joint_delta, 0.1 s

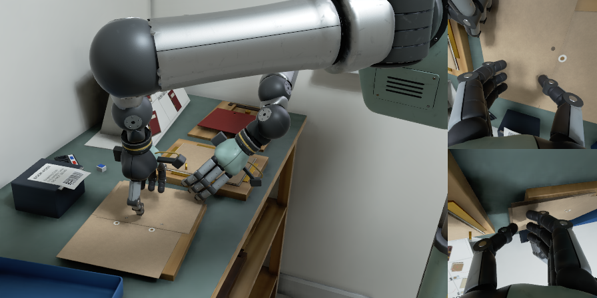R joints 72 13 -119 109 -15 -60 35, 457 119 53, 58 42 -70, -45 88 16, 14, tips 0 -17 145, 23 15 146, 0 15 147, -23 15 147. L joints 83 50 -108 101 -55 -3 66, 516 226 57, 7 -23 -97, -30 92 -24, 54, tips 0 37 145, 23 -35 147, 0 -35 146, -23 -35 146. Torso joints 815. Base. Camera -74 935 654, 44 -77 -46, -86 -51 5

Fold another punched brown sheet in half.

R501501498500503502499501t500500500i500500501m500500500r500500500 L498510481495518503484500t500499500i500500500m500500500r500499500 B500500500
